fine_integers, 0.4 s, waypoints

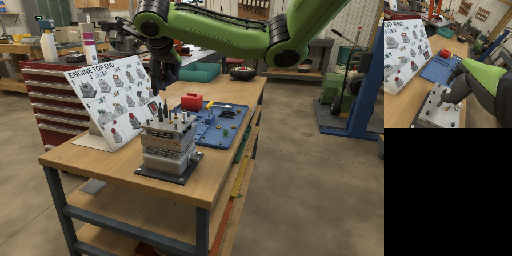R 417 -498 1064, 18 -12 -98, -37 -93 4, 17, tips 15 24 125, 15 69 126, 7 43 74, -10 40 66. Base. Camera 334 155 1240, -1 -91 -42, -100 1 -1
41693,-49838,106366,29907,-5735,3074,1695,1468,2440,12453,1492,6933,12586,657,4336,7407,-985,4032,6577,0,0,0

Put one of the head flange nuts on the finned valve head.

41644,-49758,107052,29924,-5006,3135,1721,1463,2453,12453,1484,6897,12584,646,4355,7359,-985,4031,6587,-9,0,-4
